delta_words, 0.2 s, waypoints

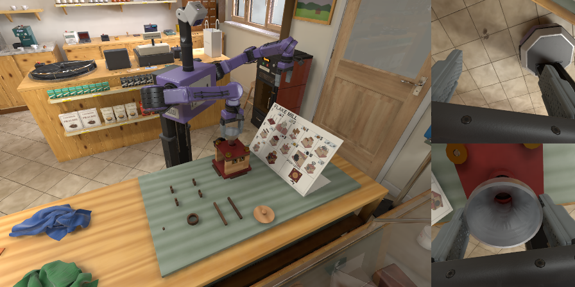R 74 591 895, 0 100 0, -91 0 -42, 83. L 403 493 1297, 0 100 0, -77 0 -64, 94. Base. Camera 816, 0 59 81, 100 1 0

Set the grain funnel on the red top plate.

R down 3 away 2 tipaway 0 close 10 L right 1 B500500500
